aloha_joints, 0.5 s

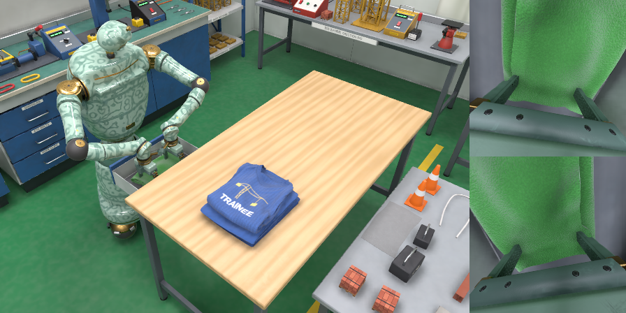R joints 85 35 -106 108 89 -83 13, 439 -140 677, 1 0 -100, 100 1 1, 109. L joints 86 17 -107 98 93 -84 23, 436 36 677, 0 0 -100, -100 -2 0, 110. Torso joints 212. Base. Camera 1687 -955 2033, -49 58 -65, 77 64 -1
[1.509, 0.292, -1.873, 1.713, 1.628, -1.469, 0.401, 1.00, 1.491, 0.608, -1.854, 1.880, 1.561, -1.452, 0.226, 1.00, 0.212, 0.000, 0.000, 0.000]

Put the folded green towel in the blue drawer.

[1.538, 0.300, -1.867, 1.740, 1.658, -1.489, 0.414, 1.00, 1.518, 0.619, -1.852, 1.913, 1.587, -1.473, 0.245, 1.00, 0.211, 0.000, 0.000, 0.000]
